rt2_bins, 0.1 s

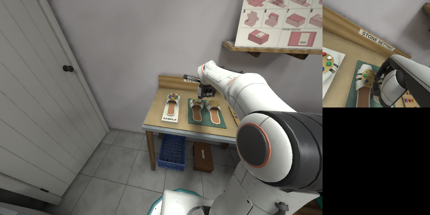R 679 9 913, 0 -1 -100, 92 -39 0, 0, tips 24 50 155, 26 77 158, 10 63 92, -14 60 82, -31 58 74. Base. Camera 25 172 1364, 76 14 -64, 18 -98 0

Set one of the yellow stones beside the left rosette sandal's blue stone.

0 128 129 126 128 128 128 255 128 128 128 128 128 128 128 128 128 128 128 128 128 128 128 128 128 128
